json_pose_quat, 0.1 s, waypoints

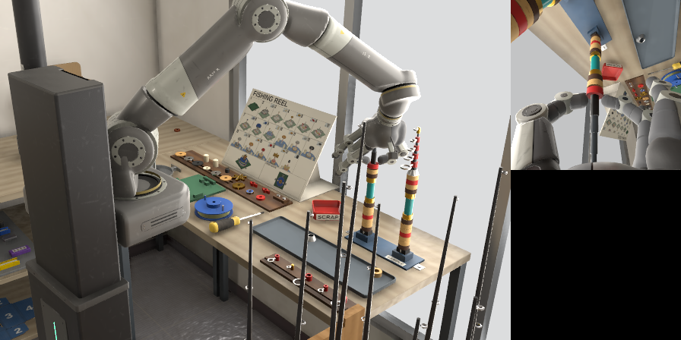R 683 -213 244, 30 38 -87, -76 65 2, 21, tips 0 -25 158, 30 95 176, 0 19 160, -30 94 176. Base. Camera -603 -1043 856, 65 65 -39, 71 -70 1
{"arm": {"position": [0.683, -0.213, 0.244], "rotation": [0.224, -0.405, 0.879, 0.115], "gripper": 0.021, "thumb": [0.000, -0.025, 0.158], "index": [0.030, 0.095, 0.176], "middle": [0.000, 0.019, 0.160], "ring": [-0.030, 0.094, 0.176]}, "base": [0.000, 0.000, 0.000]}

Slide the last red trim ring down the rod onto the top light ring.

{"arm": {"position": [0.683, -0.214, 0.241], "rotation": [0.225, -0.404, 0.880, 0.114], "gripper": 0.006, "thumb": [0.000, -0.020, 0.156], "middle": [0.000, 0.011, 0.157], "ring": [-0.030, 0.095, 0.176]}}
